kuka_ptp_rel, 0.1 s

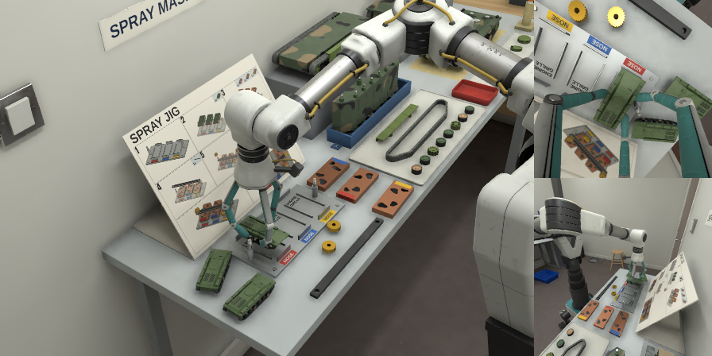R joints 107 10 -107 100 99 -73 -12, 543 103 853, 0 1 -100, -17 98 1, 48, tips 0 -36 199, 22 17 198, -22 17 198. Torso joints 284. Base. Camera -201 721 1745, 60 -52 -61, -69 -72 -5

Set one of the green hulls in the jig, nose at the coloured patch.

PTP_REL {A1 -0.94, A2 1.10, A3 0.45, A4 0.07, A5 0.21, A6 0.97, A7 -1.55}
GRIP(33.3)
